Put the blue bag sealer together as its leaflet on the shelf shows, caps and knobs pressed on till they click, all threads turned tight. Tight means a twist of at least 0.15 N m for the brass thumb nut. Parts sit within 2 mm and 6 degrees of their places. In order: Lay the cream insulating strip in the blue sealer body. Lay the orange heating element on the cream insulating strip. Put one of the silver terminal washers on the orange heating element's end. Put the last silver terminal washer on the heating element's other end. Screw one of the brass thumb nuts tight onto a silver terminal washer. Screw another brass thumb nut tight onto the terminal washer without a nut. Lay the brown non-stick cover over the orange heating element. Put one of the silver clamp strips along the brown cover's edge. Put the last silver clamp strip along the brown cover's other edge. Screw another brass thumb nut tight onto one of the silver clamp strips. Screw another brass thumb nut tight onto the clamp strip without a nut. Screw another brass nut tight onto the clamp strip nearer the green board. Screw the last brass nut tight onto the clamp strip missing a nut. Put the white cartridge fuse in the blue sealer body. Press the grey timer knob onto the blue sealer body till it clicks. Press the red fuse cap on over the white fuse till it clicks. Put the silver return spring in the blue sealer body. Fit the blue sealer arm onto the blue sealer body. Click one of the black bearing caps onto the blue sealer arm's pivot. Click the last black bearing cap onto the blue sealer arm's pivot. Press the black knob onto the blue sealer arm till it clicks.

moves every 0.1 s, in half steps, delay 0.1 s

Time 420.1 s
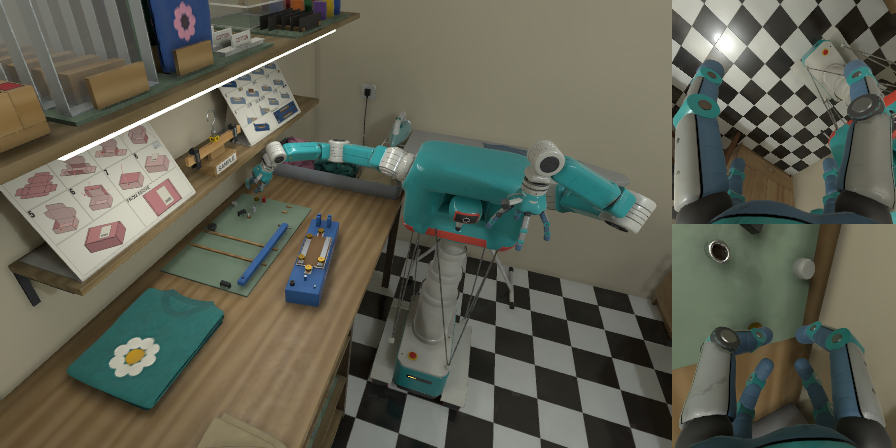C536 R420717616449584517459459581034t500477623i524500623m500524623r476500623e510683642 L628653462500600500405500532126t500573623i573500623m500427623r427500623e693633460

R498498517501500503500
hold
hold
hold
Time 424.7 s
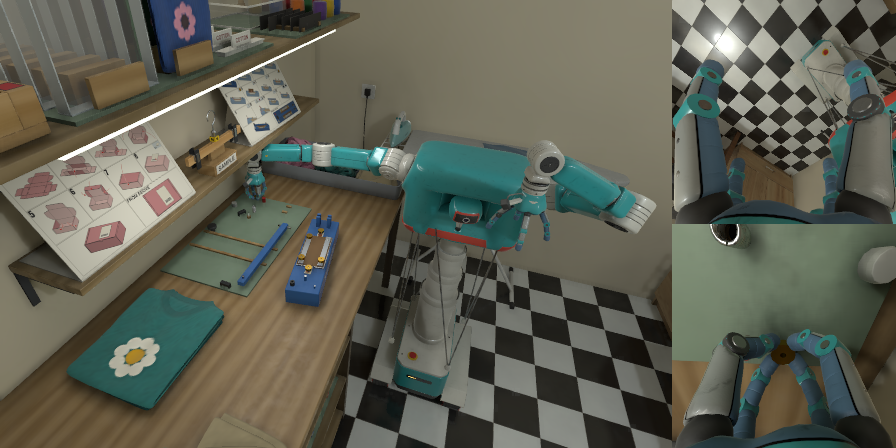C536 R420730618496600501447496585016t500485623i513500623m500515622r484500622e495680624 L628653462500600500405500532126t500573623i573500623m500427623r427500623e693633460

R507484499511500534500
R507480499512500536500
R505476498512500536500
R506470497510498535500
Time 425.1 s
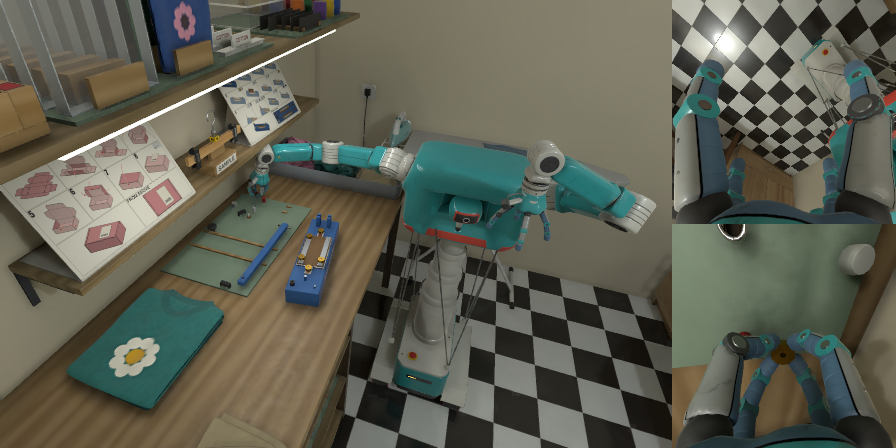C536 R421727618472596510451477584016t500485623i513500623m500515622r484500622e505682637 L628653462500600500405500532126t500573623i573500623m500427623r427500623e693633460

R508462493509498533500t500516490i477499485r521499487e535508531
R519460483507500520500i477499485r521499487
R530462466500500504500i477499486r521499488
R540476453494500485500i477499485r521499488
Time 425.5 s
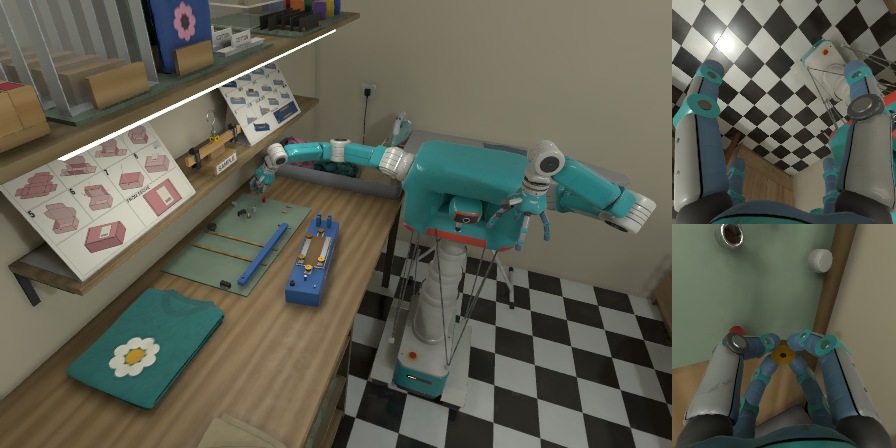C536 R423720616452586516458461582015t500486622i513500623m500515622r484500622e512683643 L628653462500600500405500532126t500573623i573500623m500427623r427500623e693633460

R546490446491500470500i477499485r521499488
R548496442488500464500i477499486r521499488
R547498444486500463500i477499486r521499488
R546498446486500463500i477499486r521499488
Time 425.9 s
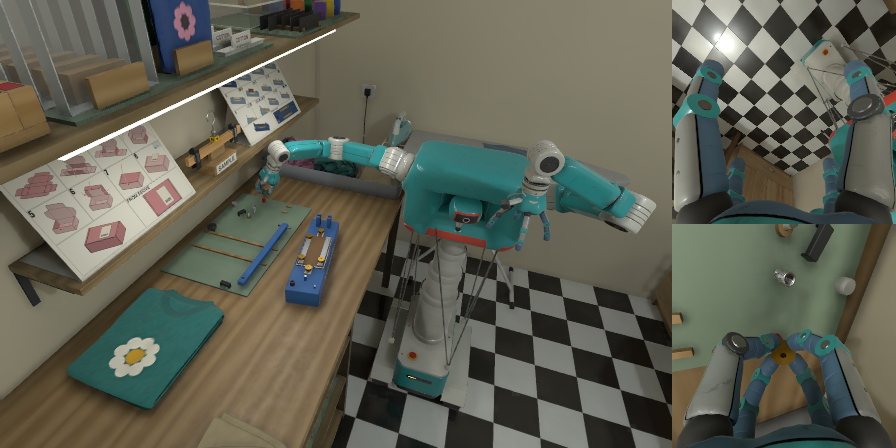C536 R433717605468594511452474583015t500486622i513500623m500515622r484500622e509680641 L628653462500600500405500532126t500573623i573500623m500427623r427500623e693633460

R545498447487500465500i477499486r521499488
R541498452490500469500i477498486r521498488
R534498459493502476500i477498485r521498488
R526498469496500486500i477498485r521498488e494490494
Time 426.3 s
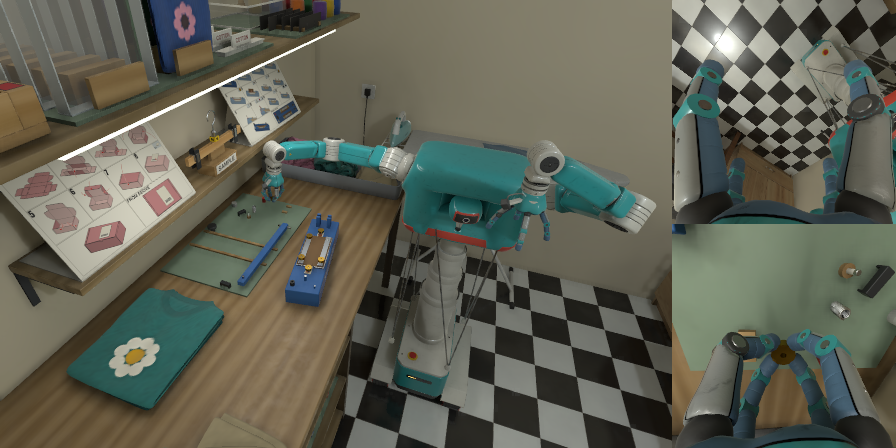C536 R444717593493600502447494585015t500486622i513500623m500515622r484500622e503679636 L628653462500600500405500532126t500573623i573500623m500427623r427500623e693633460

R521498479i477498485r521498488e499486502
R513498489498500499500i477498485r521498488e501492503
Ri477498485r521498488
Ri477498485r521498488
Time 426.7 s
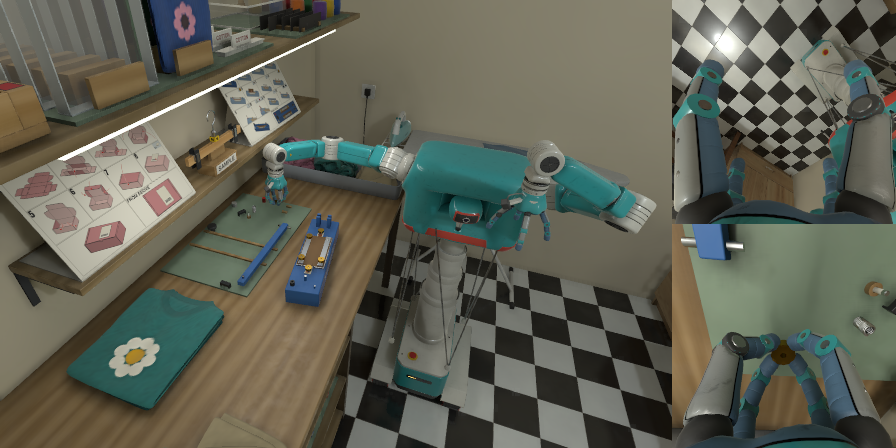C536 R449717588499600501447499585015t500486622i513500623m500515622r484500622e502677635 L628653462500600500405500532126t500573623i573500623m500427623r427500623e693633460

Ri477498485r521498488
R503494499i477498485r521498488
R514488487i477498485r521498488
R527480472i477498485r521498488
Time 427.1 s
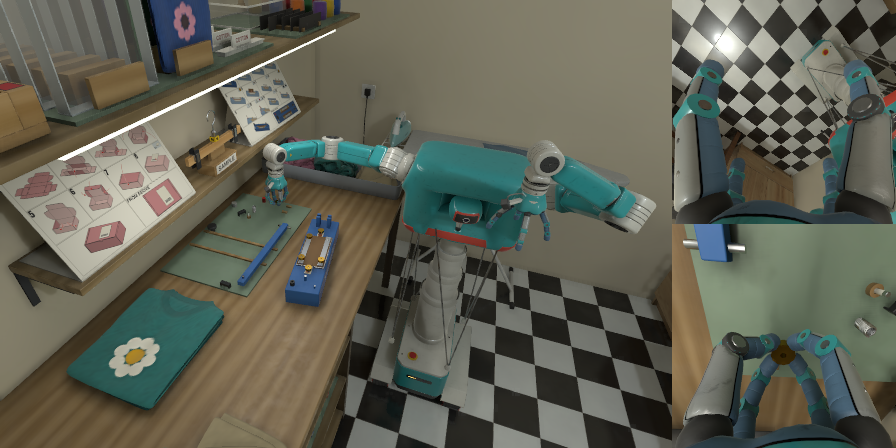C536 R449717587499600500447499585015t500486622i513500623m500515622r484500622e502677635 L628653462500600500405500532126t500573623i573500623m500427623r427500623e693633460

R542470453i477498485r521498488
R556462440i477498485r521498488
R562458434i477498485r521498488
R563456432500498500500i477498485r521498488e481466480
